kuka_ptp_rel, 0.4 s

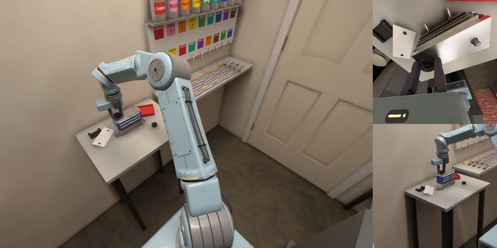R joints 31 47 44 79 -57 79 -169, 649 -71 121, 0 0 -100, -27 -96 0, 28. Torso joints 463. Base. Camera -1 127 635, 52 -50 -69, -70 -72 0

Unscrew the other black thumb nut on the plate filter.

PTP_REL {A1 0.39, A2 0.58, A3 1.19, A4 -0.35, A5 -1.42, A6 0.68, A7 -2.47}
GRIP(0.0)
